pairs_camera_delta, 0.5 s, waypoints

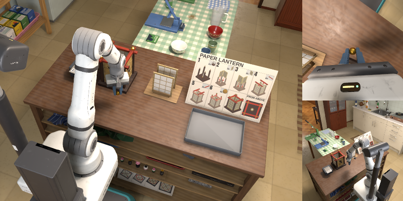R -175 -44 1545, -6 64 76, -97 15 -21, 20. Base. Camera 1282, 6 -64 -76

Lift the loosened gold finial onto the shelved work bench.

position x=-8 y=+65 z=+66 rotation rx=-2.2 ry=+20.7 rz=+24.8 grip=-20 | base forward=+0 left=+0 turn_left=+0.0
